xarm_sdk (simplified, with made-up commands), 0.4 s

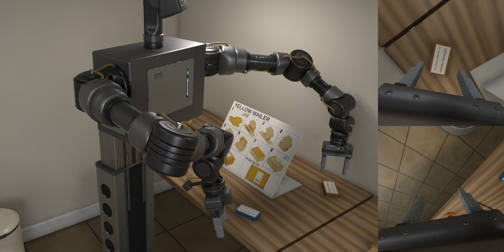R 427 -93 160, 21 12 -97, -50 87 0, 74. L 523 570 96, 6 -9 -99, -86 -51 0, 75. Base. Camera 933 -870 887, -58 70 -41, 76 65 3
right.set_servo_cartesian([426.8, -93.4, 160.2, -179.8, 13.9, -150.2])
right.set_gripper_position(571)
left.set_servo_cartesian([522.6, 570.1, 96.1, -179.8, -6.2, -59.2])
left.set_gripper_position(581)
base.move(0.0, 0.0, 0.0)

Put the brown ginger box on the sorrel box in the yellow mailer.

right.set_servo_cartesian([426.7, -92.8, 160.4, -179.8, 13.9, -150.2])
left.set_servo_cartesian([522.8, 569.2, 55.8, -179.8, -6.2, -59.2])
base.move(0.1, 0.0, 0.0)
